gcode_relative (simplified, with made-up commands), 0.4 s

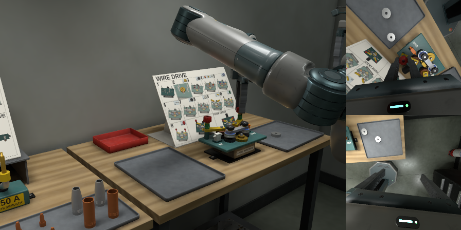R 433 -350 321, 0 0 -100, 0 -100 0, 128. L 583 53 144, 0 0 -100, -95 33 0, 30. Base. Camera -433 881 499, 85 -44 -29, -46 -89 1

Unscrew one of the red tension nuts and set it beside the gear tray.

T2 G91 G1 X0.0 Y0.0 Z0.0 A0.1 B0.0 C8.9 S39.7
